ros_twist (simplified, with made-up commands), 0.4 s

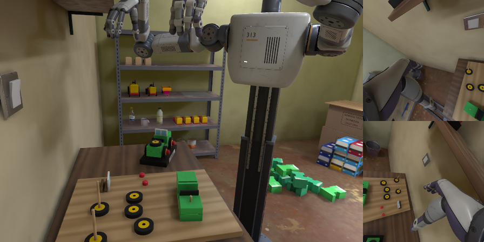R 400 -428 1383, 0 0 -100, 100 0 0, 96, tips 15 -12 123, 21 106 124, 4 106 125, -13 107 122, -28 104 102. L 622 -79 1385, 0 0 -100, -100 0 0, 96, tips 15 12 123, 21 -106 124, 4 -106 125, -13 -107 122, -28 -104 102. Base. Camera 1121 159 1351, -86 -42 -30, -45 89 3

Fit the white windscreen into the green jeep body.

right_twist: {linear: {x: 0.000, y: 0.000, z: 0.000}, angular: {x: 0.00, y: 0.00, z: 0.00}}
right_gripper: {position: 0.096}
right_thumb: {thumb_x: 0.000, thumb_y: 0.000, thumb_z: 0.000}
right_index: {index_x: 0.000, index_y: 0.000, index_z: 0.000}
right_middle: {middle_x: 0.000, middle_y: 0.000, middle_z: 0.000}
right_ring: {ring_x: 0.000, ring_y: 0.000, ring_z: 0.000}
right_little: {little_x: 0.000, little_y: 0.000, little_z: 0.000}
left_twist: {linear: {x: 0.000, y: 0.000, z: 0.000}, angular: {x: 0.00, y: 0.00, z: 0.00}}
left_gripper: {position: 0.096}
left_thumb: {thumb_x: 0.000, thumb_y: 0.000, thumb_z: 0.000}
left_index: {index_x: 0.000, index_y: 0.000, index_z: 0.000}
left_middle: {middle_x: 0.000, middle_y: 0.000, middle_z: 0.000}
left_ring: {ring_x: 0.000, ring_y: 0.000, ring_z: 0.000}
left_little: {little_x: 0.000, little_y: 0.000, little_z: 0.000}
cmd_vel: {linear: {x: 0.124, y: 0.107}, angular: {z: -0.190}}
